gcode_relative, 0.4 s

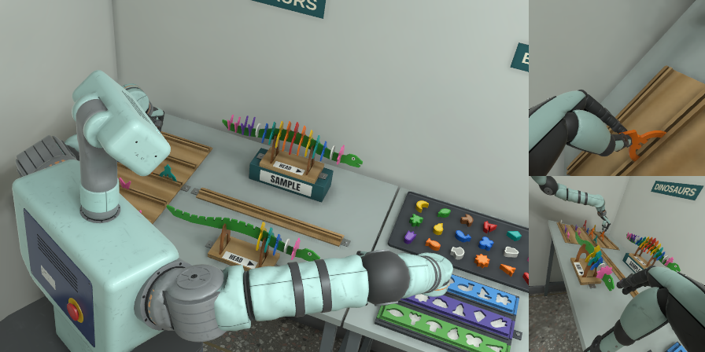R 499 -235 172, -32 32 -89, 41 89 17, 81, tips 13 -10 103, 18 89 104, 3 90 105. L 528 573 80, 1 0 -100, -90 -43 0, 0, tips 13 -33 105, 14 -46 106, 5 -37 57. Base. Camera -416 -812 1354, 54 53 -65, 74 -67 7

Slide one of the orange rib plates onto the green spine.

T2 G91 G1 X-2.3 Y-18.1 Z40.1 A0.0 B0.0 C-3.4 S0.0
